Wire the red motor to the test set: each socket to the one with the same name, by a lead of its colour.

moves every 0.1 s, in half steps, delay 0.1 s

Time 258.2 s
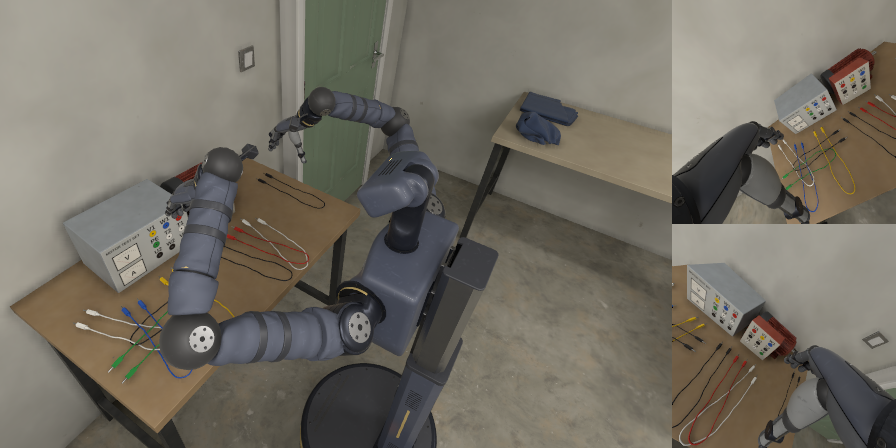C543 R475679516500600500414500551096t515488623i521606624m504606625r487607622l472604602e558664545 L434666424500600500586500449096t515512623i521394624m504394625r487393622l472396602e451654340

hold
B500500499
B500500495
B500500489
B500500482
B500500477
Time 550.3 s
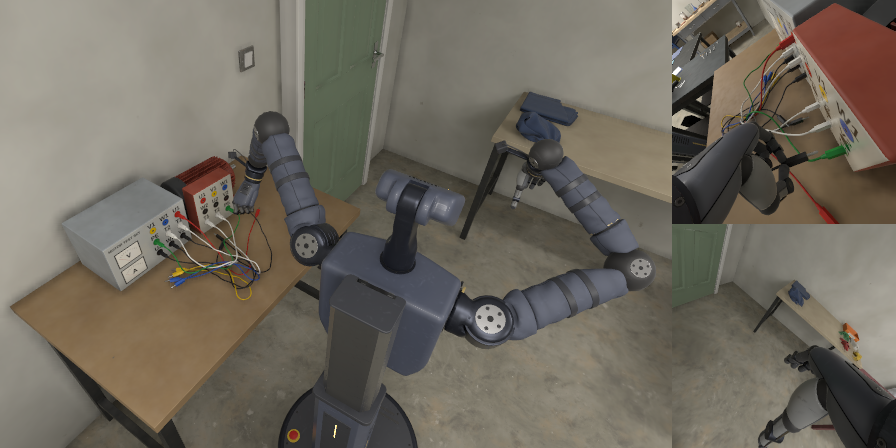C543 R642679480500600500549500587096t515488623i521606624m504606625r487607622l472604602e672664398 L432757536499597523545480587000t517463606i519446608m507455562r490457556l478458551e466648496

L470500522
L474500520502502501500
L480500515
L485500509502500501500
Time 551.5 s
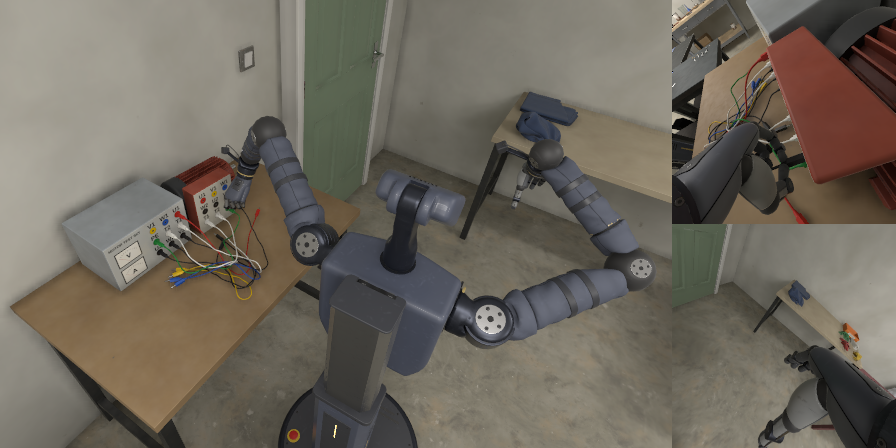C543 R643679480500600500549500587096t515488623i521606624m504606625r487607622l472604602e672664398 L424757542498597524547480586000t517462606i521446608m507455563r490457556l478458551e464652498

L484500513500498500500t504480487i504519486e508510512
L486500512500496500500t504478485i505521484e506512512
L486500514t506476483i506523482e505512509
L485500516502498501500t506474480i506525479m500500499e505512509
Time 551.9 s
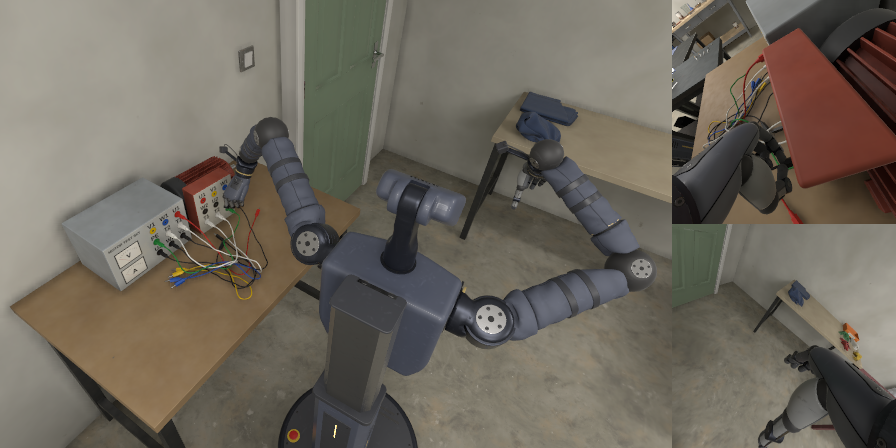C543 R643679480500600500549500587096t515488623i521606624m504606625r487607622l472604602e672664398 L423757543497597524545480587000t515461606i519447607m507455563r490457556l478458551e466655501

L483500515t507474479e502510507
Lt507474479e499506504
hold
hold
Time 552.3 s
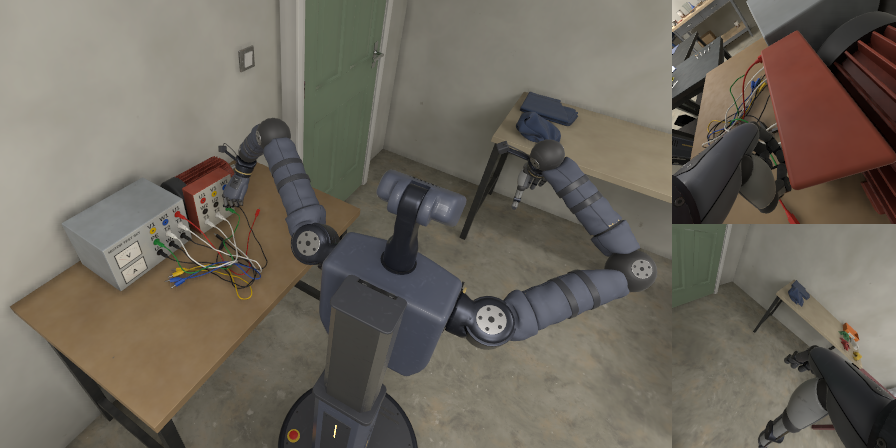C543 R643679480500600500549500587096t515488623i521606624m504606625r487607622l472604602e672664398 L422757544497597524544480587000t515460606i519446608m507455562r490457556l478458551e466655501

L496500502500504500500
L500502497500506500500t506480485i505520484m500500502r500501501l500501501
L500502497500506500500t503494496i501506495m500502507r500502504l501502503
L500500497t502505500i499493500m499500508r500502508l501502507
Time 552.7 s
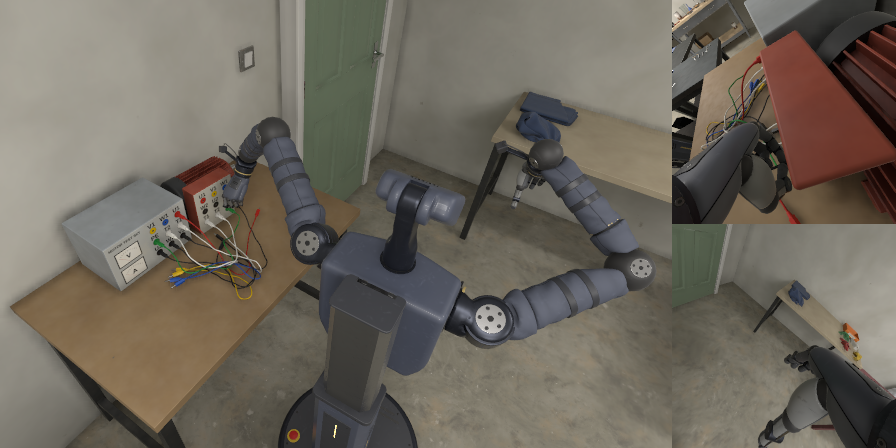C543 R642679480500600500549500587096t515488623i521606624m504606625r487607622l472604602e672664398 L422757544497597525547479586000t516461606i519447607m507456565r490458558l478460552e467654501

Lt502507501i499491501m500500505r500501505l501501504
Lt502508501i499491501m500500502l500500502
Li500495501m500500502r500500502l500500502
Lt500501500i500499500m500500504
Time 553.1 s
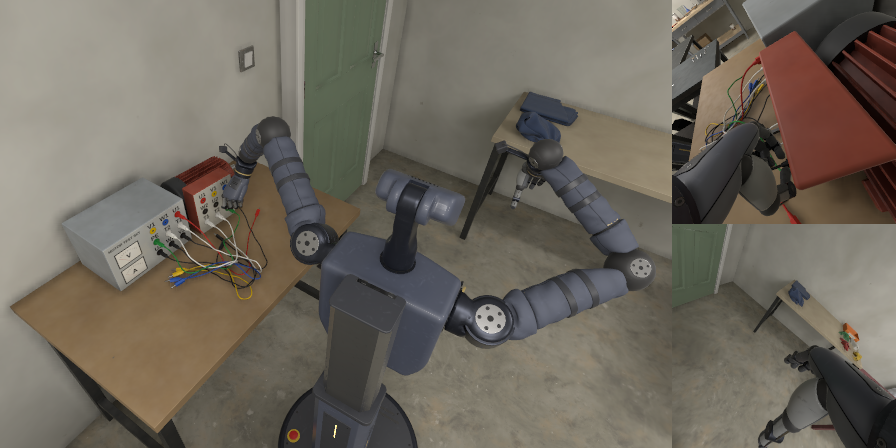C543 R642679480500600500549500587096t515488623i521606624m504606625r487607622l472604602e672664398 L422757543498597524547480586008t518469607i518437608m506456571r490459563l478461557e467654501

L503490497r500500502
L508478493r500500502l501500501
L523468485499502502500i500501500l501500501
L534464474497506503500
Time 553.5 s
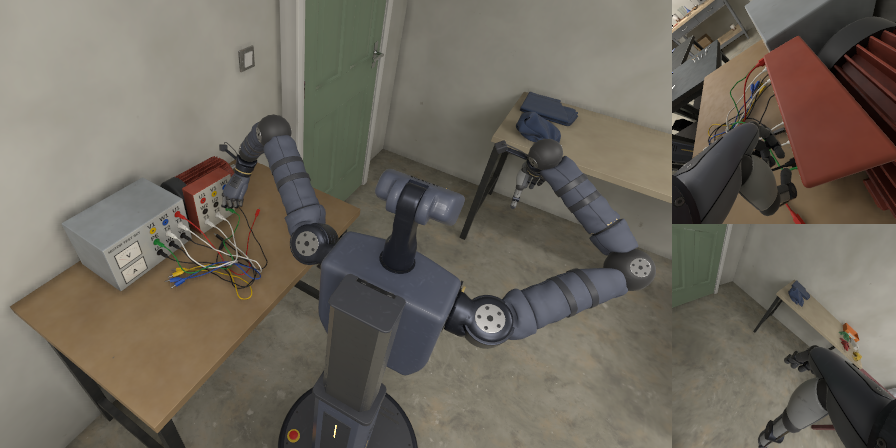C543 R642679480500600500549500587096t515488623i521606624m504606625r487607622l472604602e672664398 L424753542497597524548480586007t518469607i518437608m507456574r490459566l479461559e469650499

L522472453494514508500
L496484435492520514500
L478498426489524517500e530474491
L473512425486524517500e530486501
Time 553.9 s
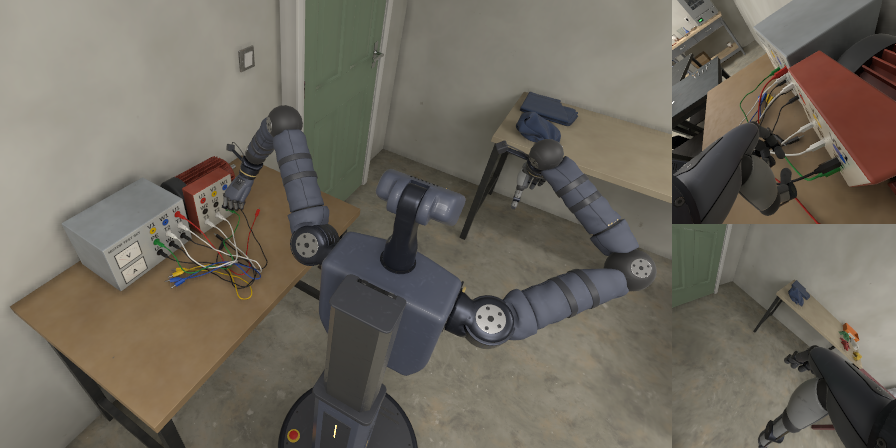C543 R643679480500600500549500587096t515488623i521606624m504606625r487607622l472604602e672664398 L425749531493598521558487580007t518469607i518438608m507456574r490459566l479461559e475643496

L475532432489520514500
L478550438492514509500
L482556452
L486554466497502503500
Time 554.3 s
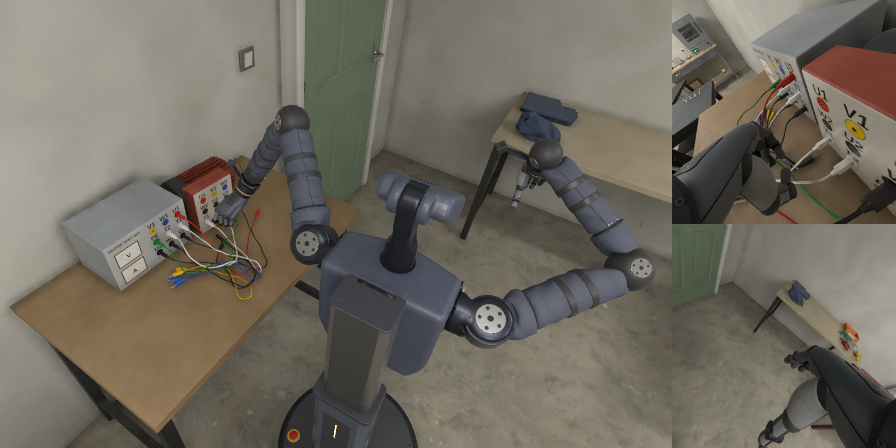C543 R642679480500600500549500587096t515488623i521606624m504606625r487607622l472604602e672664398 L420757517487598515569498572007t518469607i518438608m507456574r490459566l479461559e480644499

L492544478499502502500
L496532486
L499516492
hold
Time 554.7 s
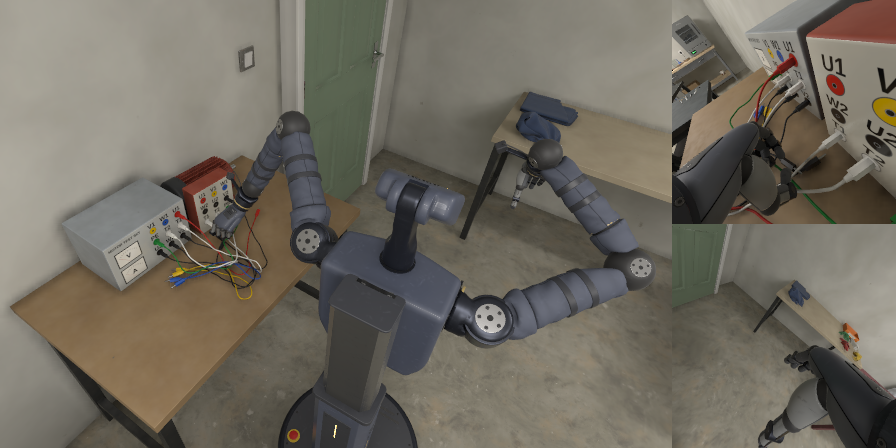C543 R642679480500600500549500587096t515488623i521606624m504606625r487607622l472604602e672664398 L418766513486598515570499572007t518469607i518438608m507456574r490459566l479461559e480651504

hold
hold
L495506506499504502500
L488512511499508502500
L486520514499510502500
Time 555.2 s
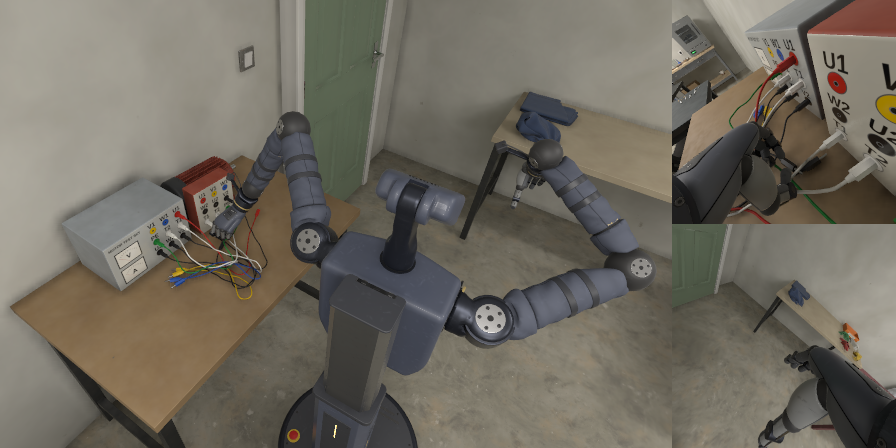C543 R642679480500600500549500587096t515488623i521606624m504606625r487607622l472604602e672664398 L418766513486598515570500571007t518469607i518438608m507456574r490459566l479461559e481652505

L486526514502510501500
L490534510
L495538503500502500500
L497536500
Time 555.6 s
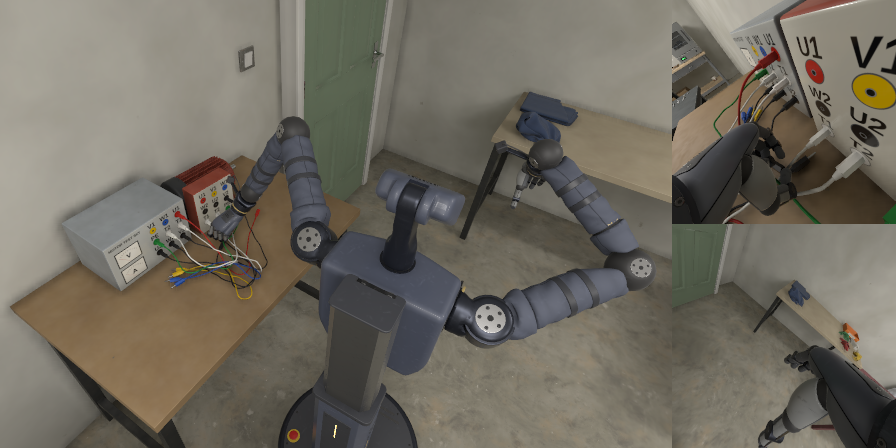C543 R642679480500600500549500587096t515488623i521606624m504606625r487607622l472604602e672664398 L415773516486598516575500566007t518469607i518438608m507456574r490459566l479461559e480660509

L500530500
L501524498
L501518498t499499500
L501510498t498499500
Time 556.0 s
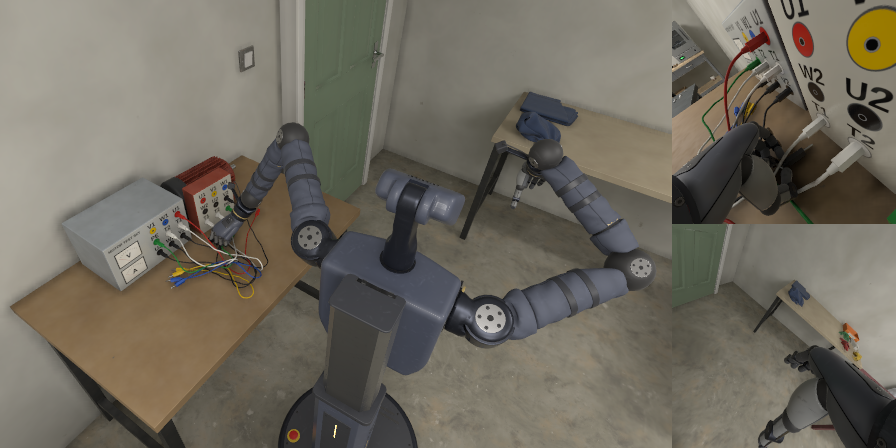C543 R642679480500600500549500587096t515488623i521606624m504606625r487607622l472604602e672664398 L415778516486598515575500566007t519469607i518438608m507456574r490459566l479461559e480664511

hold
Lt497500500
hold
Lt496500500
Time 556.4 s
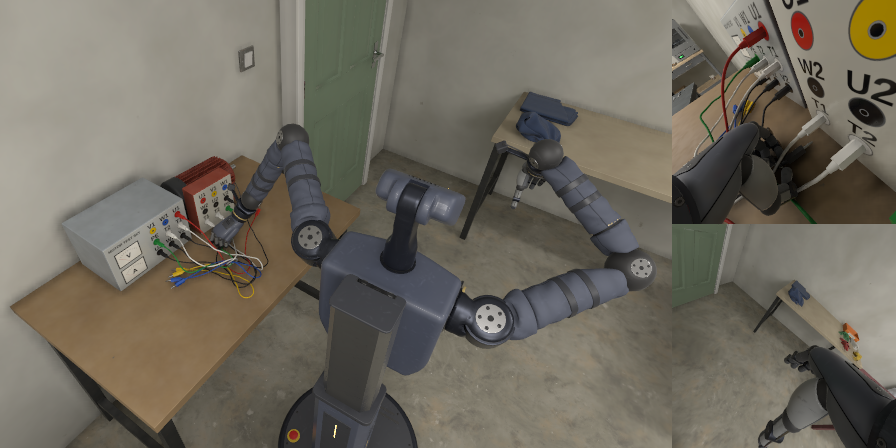C543 R642679480500600500549500587096t515488623i521606624m504606625r487607622l472604602e672664398 L415779516486598516575500566006t519468607i518438608m507456574r490459566l479461559e479664511

hold
L501498498
L503486500m499501501
L503474503t496499499
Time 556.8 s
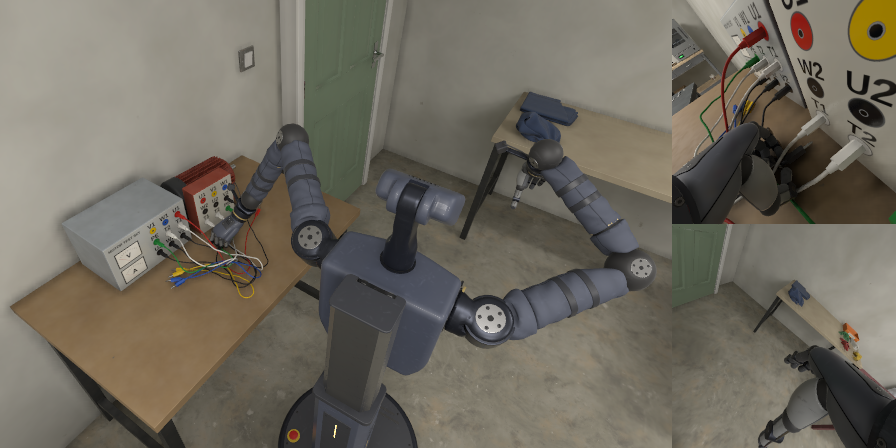C543 R642679480500600500549500587096t515488623i521606624m504606625r487607622l472604602e672664398 L415778516486598516575500567006t518468607i518438608m507456574r490459566l479461559e479663510

L502464504
L499460502e498466483
L491464495t502500500m500499499e492468481
L483474489t503501501e487478484
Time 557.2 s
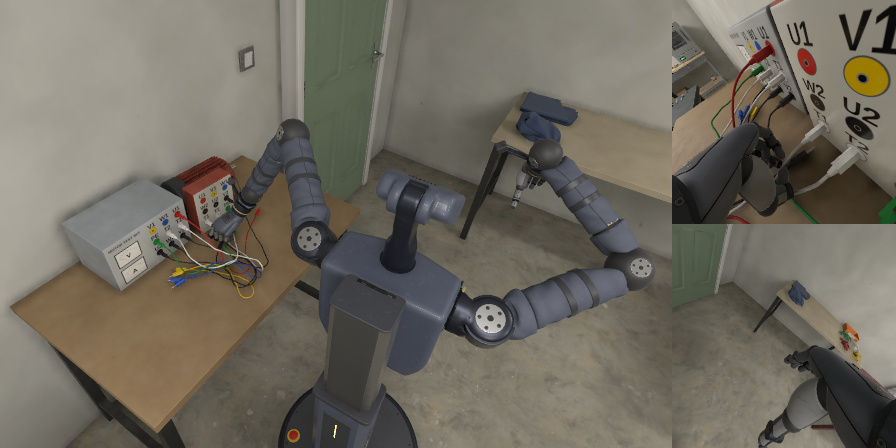C543 R642679480500600500549500587096t515488623i521606624m504606625r487607622l472604602e672664398 L415771516486598515575500566005t515467606i518438608m506457575r490459566l479461559e479656507

L477486481
L473496476
L474506472
L477516474
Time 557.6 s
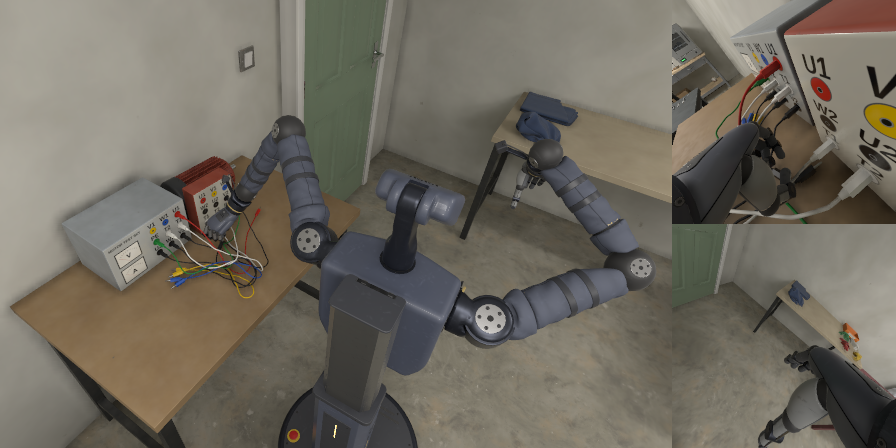C543 R642679480500600500549500587096t515488623i521606624m504606625r487607622l472604602e672664398 L410768512486598515575500566006t517468607i518438608m506456574r490459566l479461559e476656506

L487526482
L495530493
L507526511
L515516523
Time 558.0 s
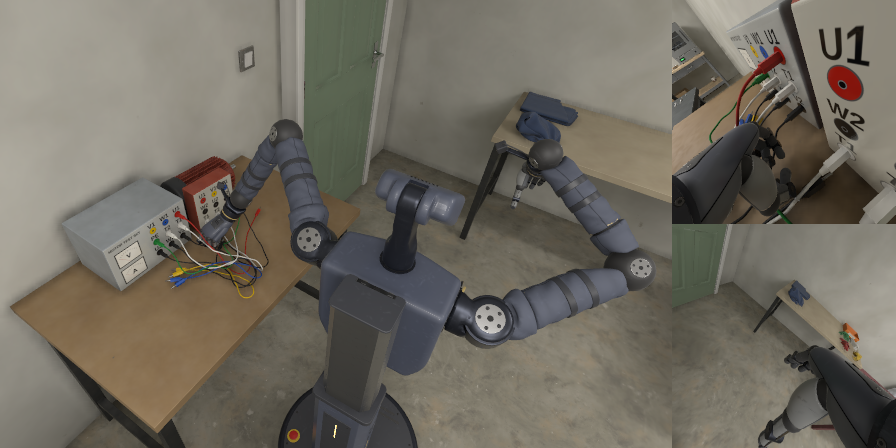C543 R642679480500600500549500587096t515488623i521606624m504606625r487607622l472604602e672664398 L407774509486598515575500566006t517468607i518438608m506456574r490459566l479461559e475661508

L522506528
L526502528
L527502521
L521504512
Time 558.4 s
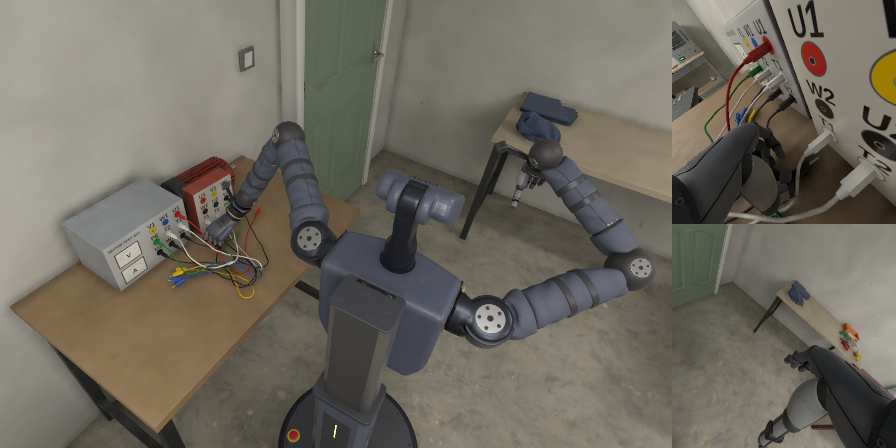C543 R642679480500600500549500587096t515488623i521606624m504606625r487607622l472604602e672664398 L411775514486598515575500566006t518468606i518438608m506456574r490459566l479461559e477661509

hold
L503502503
L500500500t500501500
hold
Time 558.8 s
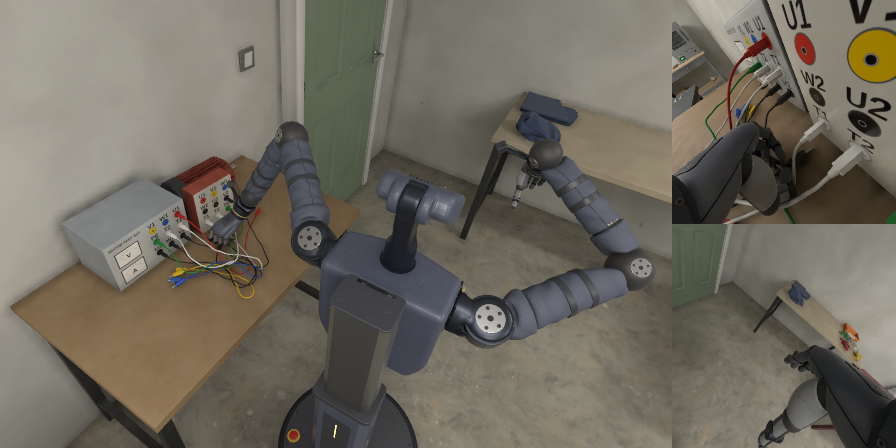C543 R642679480500600500549500587096t515488623i521606624m504606625r487607622l472604602e672664398 L414776516486598515575500566006t518468606i518438608m506456574r490459566l479461559e479662510

L500502500500498500500
L499508502500494500500
L497514503500490500500
L497516503
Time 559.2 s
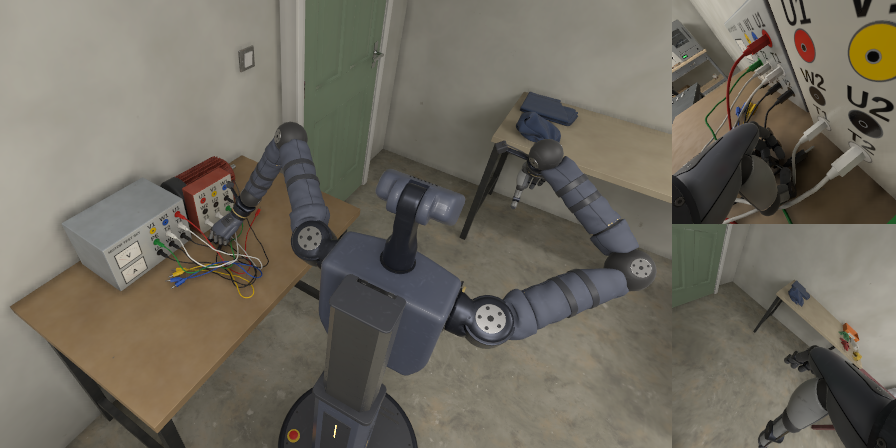C543 R642679480500600500549500587096t515488623i521606624m504606625r487607622l472604602e672664398 L414777516486598515573500568006t518468606i518438608m506456574r490459566l479461559e478662510

L499514502
L500508500
L500504500
Lt499501501
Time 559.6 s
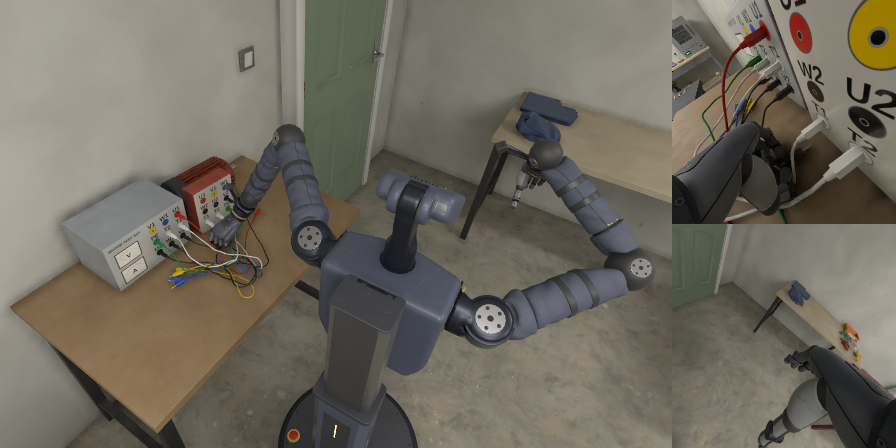C543 R642679480500600500549500587096t515488623i521606624m504606625r487607622l472604602e672664398 L414779516485598515571500570006t518468606i518438608m506456574r490459566l479461559e477664510

Lm501500501
hold
L502504501
Lt499497500i500504500
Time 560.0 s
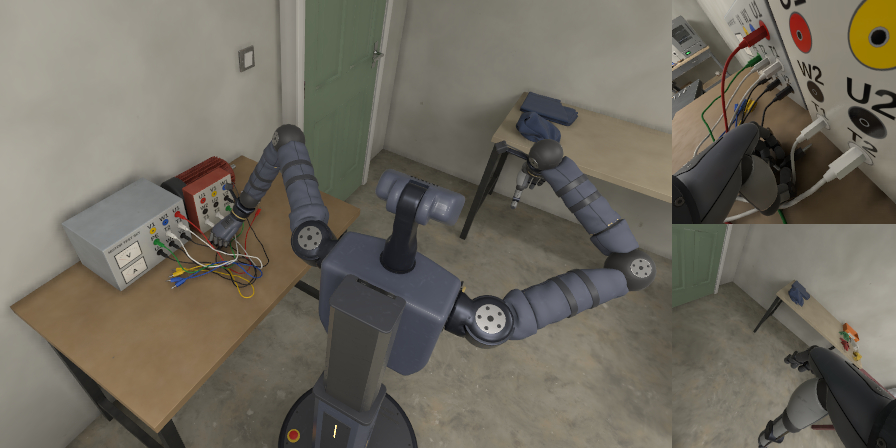C543 R642679480500600500549500587096t515488623i521606624m504606625r487607622l472604602e672664398 L414779516486598515571500570006t518468606i518438608m507456574r490459566l479461559e477664510

L500504500t499496500i500505500
Li500505500m499500500
Lt500498500i501505500
Lt500501499i500502499
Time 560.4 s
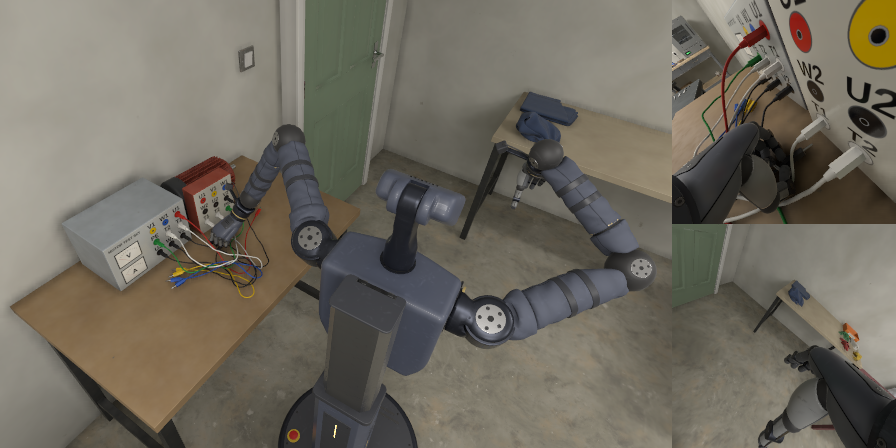C543 R642679480500600500549500587096t515488623i521606624m504606625r487607622l472604602e672664398 L414779516485598515571500570000t518464606i518442608m506456574r490459566l479461559e477665510

Lt500495497i501507496m500500498r500500498l500500498
Lt501489494i502511493m500500497r500500497
Lt501488494i502512493m500500497r500500497l501500497
Lt501488494i502511494m500500497r500500497
